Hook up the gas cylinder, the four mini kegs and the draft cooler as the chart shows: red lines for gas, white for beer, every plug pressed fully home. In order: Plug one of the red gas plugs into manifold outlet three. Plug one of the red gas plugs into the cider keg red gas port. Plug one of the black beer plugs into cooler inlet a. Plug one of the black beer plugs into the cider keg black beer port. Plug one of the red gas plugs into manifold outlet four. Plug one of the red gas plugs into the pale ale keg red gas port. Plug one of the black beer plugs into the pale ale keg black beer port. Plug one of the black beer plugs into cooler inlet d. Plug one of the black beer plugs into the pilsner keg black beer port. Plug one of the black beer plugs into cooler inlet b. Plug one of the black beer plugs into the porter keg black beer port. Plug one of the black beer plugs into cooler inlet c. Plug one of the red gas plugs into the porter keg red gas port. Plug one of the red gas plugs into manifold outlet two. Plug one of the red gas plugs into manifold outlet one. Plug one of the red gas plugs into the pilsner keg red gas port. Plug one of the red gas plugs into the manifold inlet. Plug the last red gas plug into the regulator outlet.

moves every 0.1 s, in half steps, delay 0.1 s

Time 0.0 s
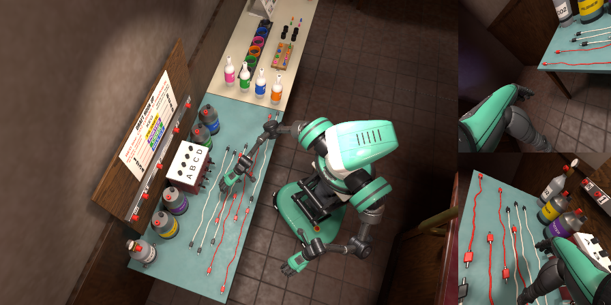C564 R487929405500600501415501447096t515488623i521606624m504606625r487607622l472604602e549908487 L563917297500600500584500553096t515512623i521394624m504394625r487393622l472396602e651918316

hold
R500492500 L500492500
R500474500e504484495 L502476501e502478501
R500456500499500502500e508468492 L502456501499500502500e505456502
R502442501e510456491 L502442501e505442504
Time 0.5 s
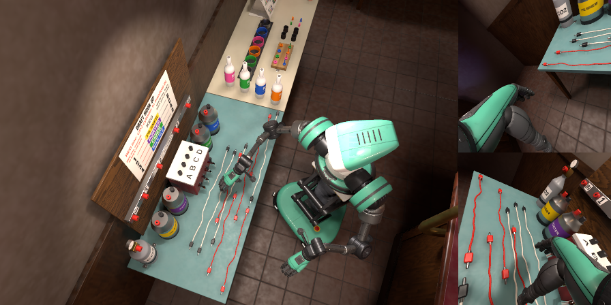C564 R486926405500600501416500446096t515488623i521606624m504606625r487607622l472604602e549907487 L563914297500600500585500553096t515512623i521394624m504394625r487393622l472396602e651917315

R504448502e509458491 L502448501e503446503
R502454501e509460491 L500454500e501448503
R498468499e510464491 L498468499501500498500e506452505
R498486499501500498500e512474492 Le509466509
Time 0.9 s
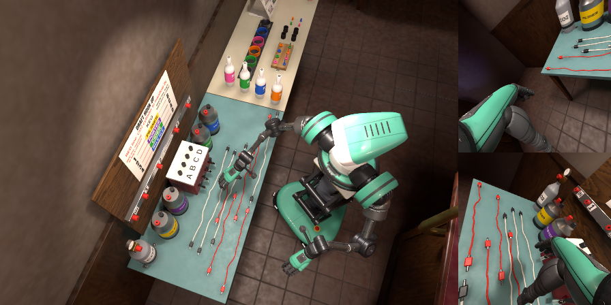C564 R487915405500600500416500446096t515488623i521606624m504606625r487607622l472604602e551898485 L563903297499600500584501553096t515512623i521394624m504394625r487393622l472396602e651906316

hold
hold
R500502500
hold
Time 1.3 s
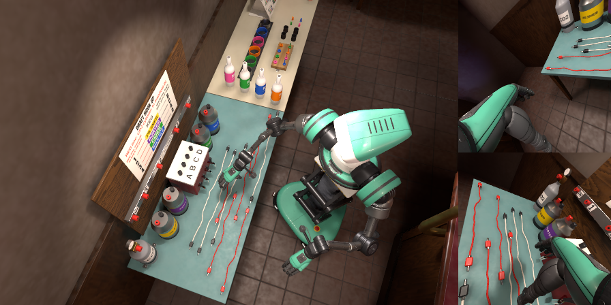C564 R487915405501600501416501446096t515488623i521606624m504606625r487607622l472604602e552895484 L563903297500600500584500553096t515512623i521394624m504394625r487393622l472396602e653902317

hold
hold
Li498500500m500513500r500505501
Li496500500m500539491r500528499l501515506
Li495500500m501557468r501560478l505546502
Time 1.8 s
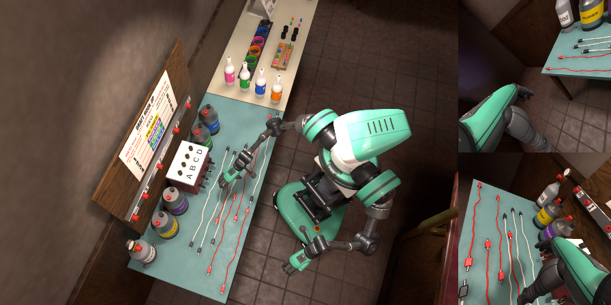C564 R487914405500600501416501447096t515488623i521606624m504606625r487607622l472604602e552895484 L563902297500600500584500553096t515512623i520394624m504401625r487396622l472396602e653902317

Li496500500m502548453r502560452l507564478
Lm502525459r504537447l506549454
Ll503521458
Lm501501492l500500478
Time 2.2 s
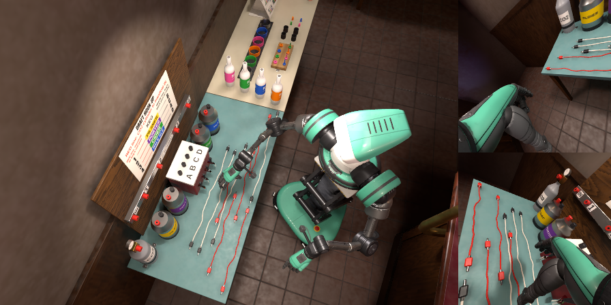C564 R487914405500600501416501447096t515488623i521606624m504606625r487607622l472604602e552895484 L563902297500600500584500554072t515512623i516395624m506456578r490461573l478463574e653902317

Lm500500498r500499497l500499493
Ll500499497
Ri498500500m500487500r500495501 Ll501500497
Ri496500500m500461491r500472499l501485506 Lr500500499
Ri495500500m501443468r501440477l505454502
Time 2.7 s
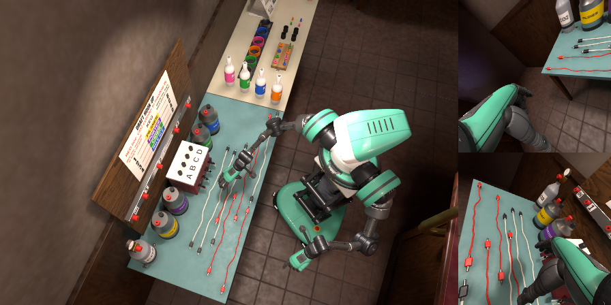C564 R487914405500600501416501447096t515488623i521606624m504604625r487606622l472604602e552895484 L563902297500600500584500553072t515512623i515395624m506457574r490460567l478461560e653902317

Rm502452453r502440452l507436478
Ri498500500m502475459r504464447l506451454
Rl504479458
Rm501499492r500500487l501499476
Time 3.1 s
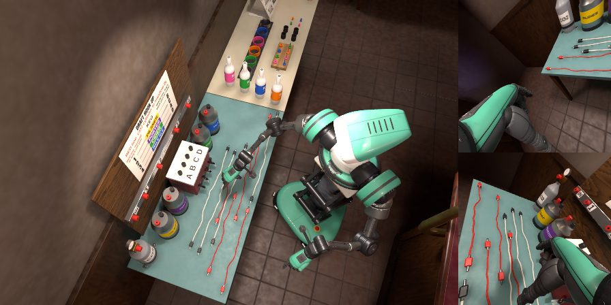C564 R487914405500600501415501447071t515488623i516604624m506544582r490540580l478540585e552895484 L563902297500600500584500553072t515512623i515395624m506457574r490460566l479461559e653902317

Rm500500498
Rr500500499
Rl501500498 L497496501498502499500
L494490504492504499500e498488486
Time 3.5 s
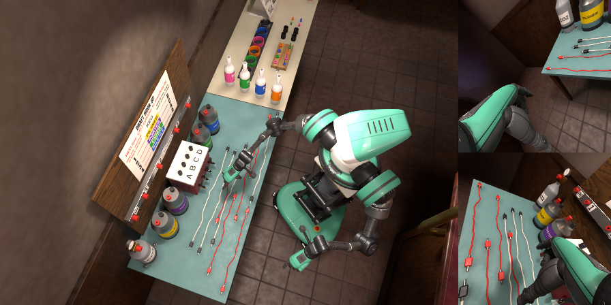C564 R487914405500600501415501447072t515488623i516605624m506544574r490540567l478539561e552895484 L563902297500600500584500553072t515512623i515395624m506457574r490460566l479461559e653902317

L490482507484506497500e501476474
L490476507478508495500e501464463
L490474507473508492500e504452456
L496478505469508491500e509442451
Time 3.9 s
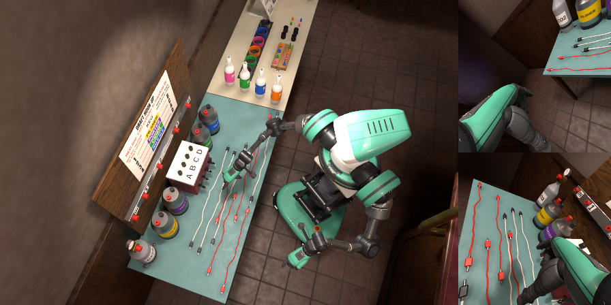C564 R487914405500600501415501447072t515488623i516605624m506544574r490540566l479539560e552895484 L561899298502600490587503550072t515512623i515395624m506457574r490460566l479461559e652898313

L503482499465508489500e516434450
L514490489464508486500e522428451
L525498478463504484500e530422452
L539506467466500483500e538420458
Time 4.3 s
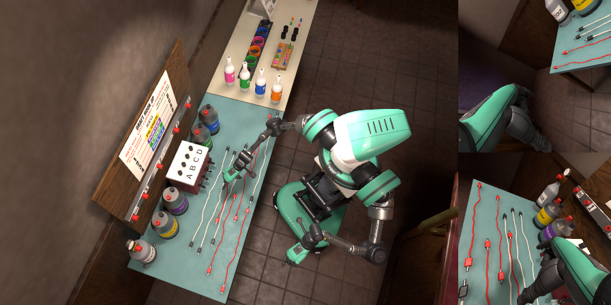C564 R487914405500600501415501447072t515488623i516605624m506544574r490540566l479539560e552895484 L562896297509594467590507544072t515512623i515395624m506457574r490460566l479461559e655885303

L553512456469496482500e546422466
L563516447473494481500e552426473
L572518442475490482500e555434481
L575518444481488485500e553442489
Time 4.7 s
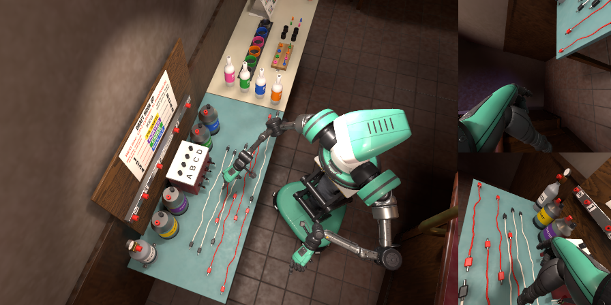C564 R487915405500600501416501447072t515488623i516605624m506544574r490540566l479539560e552895484 L572898288521582447590505543072t515512623i515395624m506457574r490460566l479461559e663869296

L573516449487488485500e550452496
L567516458490488487500e542462499
L557512466493490490500e537468501
L544512476494492493500e525482502
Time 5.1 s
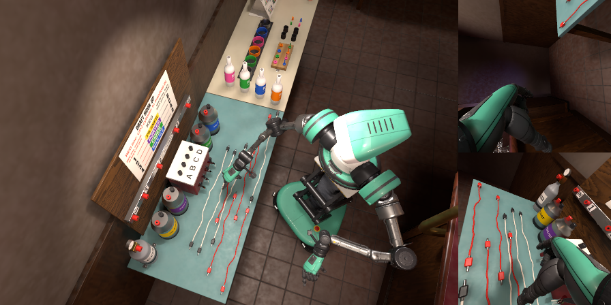C564 R487914405500600500415500447072t515488623i516605624m506544574r490540566l479539560e552895484 L587901278533573441587501550072t515512623i515395624m506457574r490460566l479461559e674859294

L526504485497494497500e519490502
L511502494
L503500499
hold
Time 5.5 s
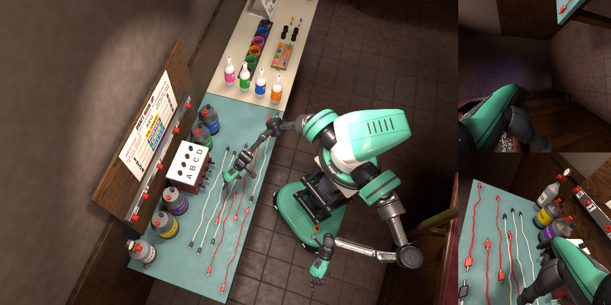C564 R487914405500600500416501447072t515488623i516605624m506544574r490540566l479539560e552895484 L594903274538571440584500554072t515512623i515395624m506457574r490460566l479461559e678856295

hold
hold
R517506497505500502500t500505501i499496501 L508510508t500495501i500510501
R536516492508500506500t500510501i499490501 L515524515t500490502i500515502
R561528486513500510500t500511501i500489501 L524542526t500489501i500516501
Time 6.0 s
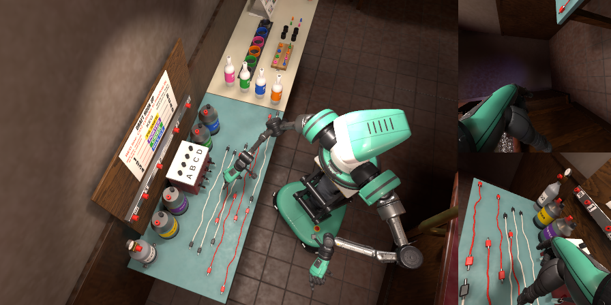C564 R489915405499600503415501447068t515490624i515603625m506544574r490540566l479539560e552895484 L594904275538571440584500554066t515510624i515400625m506457574r490460566l479461559e678856295

R578536482518500513500t500513500i500487500 L528552530t500487500i500513500
R591542477522498514500t500512500i500487500 L532560536500498500500t500490500i500512500
R594544476524498515500t500513500i500487500 L534562537t500489500i500510500
R596546475524498515500t500503500i500497500 L535564540t500488500i500505500
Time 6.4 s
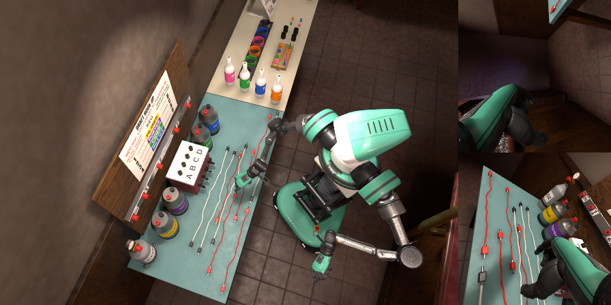C564 R504923402490598515416500446044t515506624i515586625m506544574r490540566l479539560e556899485 L600915281538571441584500554043t515495624i515418625m506457574r490460566l479461559e680858295

R596546477524500515500t500514499i501488499m500500498r500500499l500500499 L535566540t500497500i500504500
R598548478524500515500t500502500i500498500m500500499r500500499l500501500 L535566540500498500500t501483498i502518497m500500498r500500498l500500498
R598548478524498515500t500504500i500495500m500500501r500501500l500500501 L535566540t500499500i500501500m500500499r500500501l500501500
R596548475525498513500t500505500i500493500m500500501r500501500l500500501 L535564540t500497500m500500501r500500501l500500501
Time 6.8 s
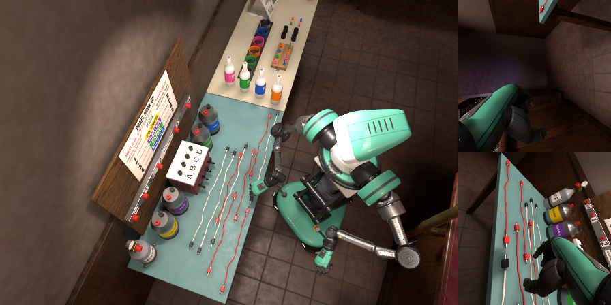C564 R523932398479593531416499446030t515515624i515577625m506544573r490540566l479539559e561904480 L607928289539571441583500555024t516483624i516430624m506456574r490460565l479461559e681862296

R596548477525500513500t501521497i502478496m500500498r500500498l500500498 L536564538m500500501r500500501
R596548477524500515500t500501500i500498500m500500499r500499500l500500499 L539564535501498498500e494520504
R596548477524498515500i499507501m500500501 L542564530e494518504
R592546475522498514500m500500502l500500501e545530443 L548558519
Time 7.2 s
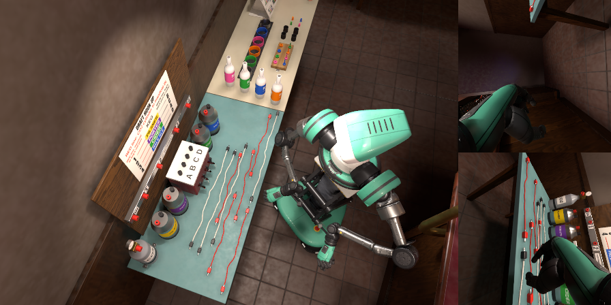C564 R542942394470584546416499445016t516524623i516567624m506544573r490540565l478539559e567911471 L615941297540571442583500556029t515484625i516423625m506457574r490460566l479461560e681867297

R588546476520500513500e570536446 L556552507
R576540477517500510500i500502500r500501500e585536457 L553540495
R564532480514500508500e581528466 L546528490500498500500
R543524486510500507500e554516476 L533518491
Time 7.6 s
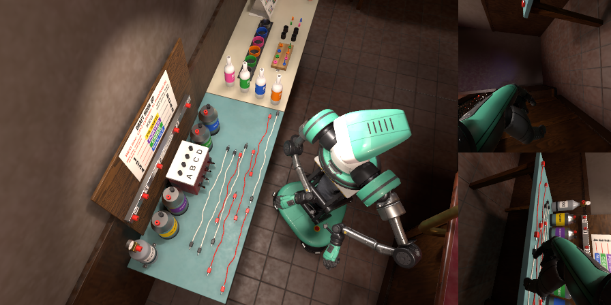C564 R558950390463574556417500445029t515516624i515577625m506543574r490540566l478539559e579917460 L625950298540571442583500556029t515484624i516423625m506457574r490460566l479461560e684868299

R528516491 L521510492
R511508494504500502500 L511506496
R503502497
hold
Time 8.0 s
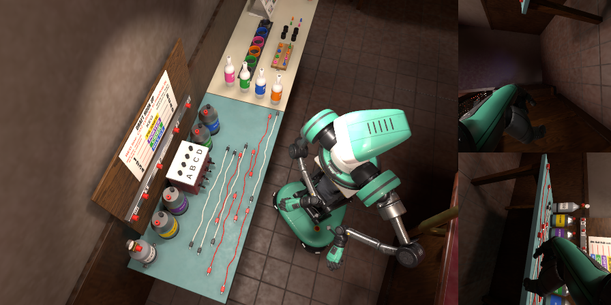C564 R563953388461570559417500445029t515516624i515577625m506543574r490540566l478539559e587920456 L629953297540571442582500557029t515484624i516423625m506457574r490460566l479461560e686866299

hold
B501500498
B504498491
B507496480
B511493468
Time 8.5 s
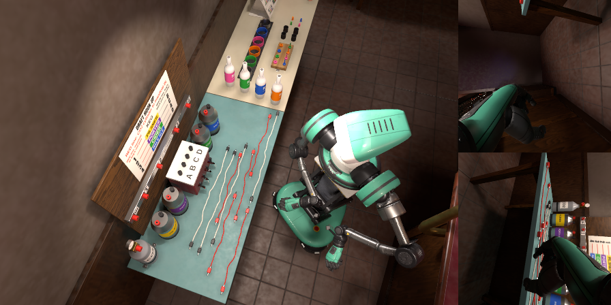C564 R562952389462570560416500446029t515516624i515577625m506543574r490540566l478539559e587920457 L627953297539571441583500555029t515484624i516423625m506457574r490460566l479461560e685866299

B515491457
B520488448
B522486439
B525484431
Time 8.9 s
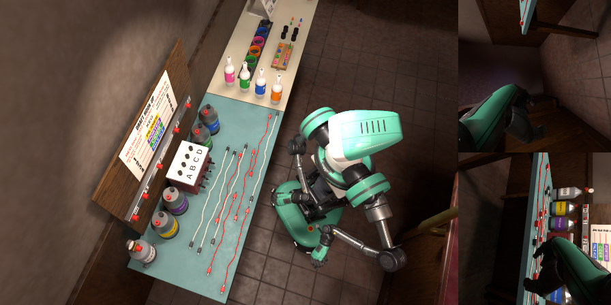C564 R551952399469570564410500457029t515516624i515577625m506543574r490540566l478539559e585920462 L604953299532571437590500545029t515484624i516423625m506457574r490460566l479461560e665866294

B527483424
B529481419
B530480416
B531480414
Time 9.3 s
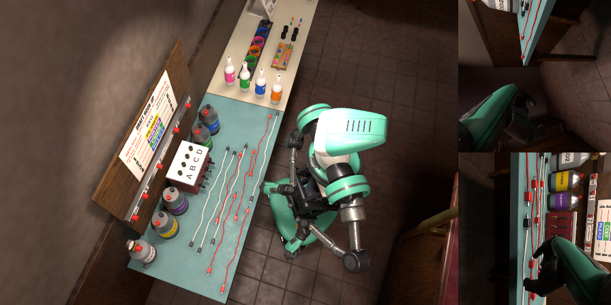C564 R537953418484570569403500478029t515516624i515577625m506543574r490540566l478539559e583920473 L567953310518571432597499524029t515484624i516423625m506457574r490460566l479461560e626866292

B531480414
B530480415
B529481418
B527482422
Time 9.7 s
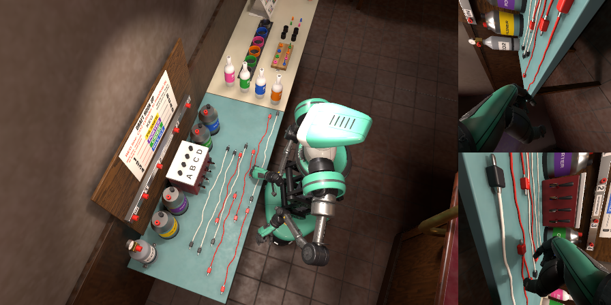C564 R525953444501570571400500501029t515516624i515577625m506543574r490540566l478539559e583920485 L528953331501571429600499501029t515484624i516423625m506457574r490460566l479461560e582866299

B526483428
B524485435
B521488443
B517490452
